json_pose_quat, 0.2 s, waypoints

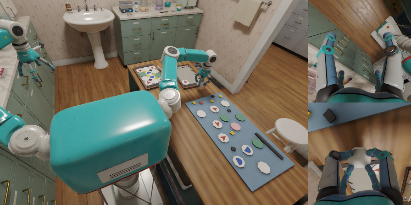R 295 -702 79, -1 0 -100, 85 53 -1, 43, tips 0 -27 123, 29 0 123, 0 29 123, -30 0 123. L 499 282 274, 0 0 -100, 0 -100 0, 126, tips 0 73 123, 73 0 123, 0 -73 123, -73 0 123. Base. Camera -327 10 768, 60 -32 -74, -41 -91 6
{"right": {"position": [0.295, -0.702, 0.079], "rotation": [0.006, -0.486, -0.874, 0.002], "gripper": 0.043, "thumb": [0.000, -0.027, 0.123], "index": [0.029, 0.000, 0.123], "middle": [0.000, 0.029, 0.123], "ring": [-0.030, 0.000, 0.123]}, "left": {"position": [0.499, 0.282, 0.274], "rotation": [0.000, 1.000, 0.000, -0.001], "gripper": 0.126, "thumb": [0.000, 0.073, 0.123], "index": [0.073, 0.000, 0.123], "middle": [0.000, -0.073, 0.123], "ring": [-0.073, 0.000, 0.123]}, "base": [0.000, 0.000, 0.000]}

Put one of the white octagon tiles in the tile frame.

{"right": {"position": [0.345, -0.700, 0.070], "rotation": [0.002, -0.459, -0.888, 0.001], "gripper": 0.028, "thumb": [0.000, -0.004, 0.112], "index": [-0.004, 0.000, 0.105], "middle": [0.000, -0.004, 0.105], "ring": [0.004, 0.000, 0.105]}}
